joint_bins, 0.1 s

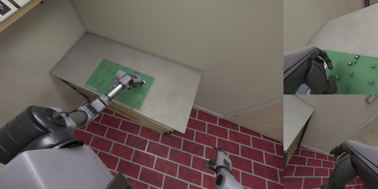R joints -9 36 105 -151 56 -170, 429 -319 131, 0 0 -100, 100 0 0, 96, tips 15 -12 123, 26 105 124, 5 106 125, -16 106 122, -40 102 103. L joints 3 19 83 37 -53 -25, 484 363 40, -1 -5 -100, -95 30 0, 7, tips 16 -31 109, 22 -61 110, 5 -43 74, -11 -40 66, -27 -38 59. Torso joints 621. Base. Head 45 68. Camera 201 40 889, 27 27 -92, 70 -71 0

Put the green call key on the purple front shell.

128 128 128 128 128 128 255 128 128 128 128 128 128 128 128 128 128 128 128 128 128 128 128 128 127 128 129 127 17 128 128 128 128 128 128 128 128 128 128 128 128 128 128 128 128 128 128 128 128 128
